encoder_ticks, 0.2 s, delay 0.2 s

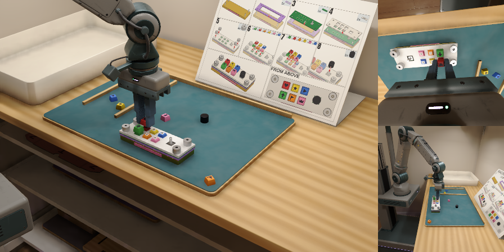R joints 20 14 -6 114 2 52 -38, 443 -187 842, 0 0 -100, -17 99 0, 17. Torso joints 345. Camera -167 -991 1428, 58 63 -52, 73 -68 0
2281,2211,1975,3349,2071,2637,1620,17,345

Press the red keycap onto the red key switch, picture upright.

2282,2221,1976,3357,2072,2619,1618,9,345
